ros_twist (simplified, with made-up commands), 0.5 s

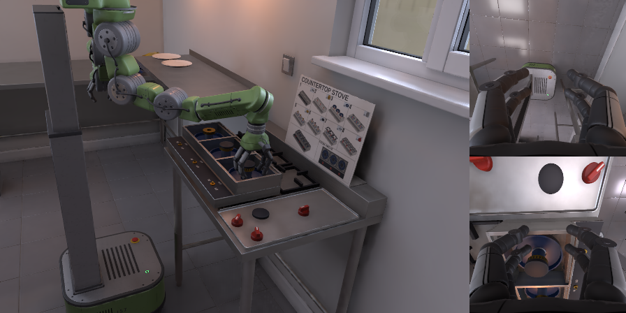R 436 -539 124, 0 1 -100, -100 1 0, 59, tips 19 -37 147, 18 38 146, -18 38 147, -18 -37 147. L 90 453 121, 0 0 -100, 100 6 0, 60, tips 18 38 147, 18 -38 146, -18 -38 146, -18 38 146. Base. Camera -150 -1539 728, 41 80 -43, 90 -44 5

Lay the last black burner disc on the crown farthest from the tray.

right_twist: {linear: {x: -0.019, y: -0.172, z: -0.083}, angular: {x: -0.01, y: 0.00, z: -0.04}}
right_gripper: {position: 0.058}
right_thumb: {thumb_x: 0.000, thumb_y: 0.000, thumb_z: 0.000}
right_index: {index_x: 0.000, index_y: 0.000, index_z: 0.000}
right_middle: {middle_x: 0.000, middle_y: 0.000, middle_z: 0.000}
right_ring: {ring_x: 0.000, ring_y: 0.000, ring_z: 0.000}
left_twist: {linear: {x: 0.000, y: -0.001, z: 0.001}, angular: {x: 0.00, y: 0.00, z: 0.00}}
left_gripper: {position: 0.060}
left_thumb: {thumb_x: 0.000, thumb_y: 0.000, thumb_z: 0.000}
left_index: {index_x: 0.000, index_y: 0.000, index_z: 0.000}
left_middle: {middle_x: 0.000, middle_y: 0.000, middle_z: 0.000}
left_ring: {ring_x: 0.000, ring_y: 0.000, ring_z: 0.000}
cmd_vel: {linear: {x: 0.000, y: 0.000}, angular: {z: 0.000}}
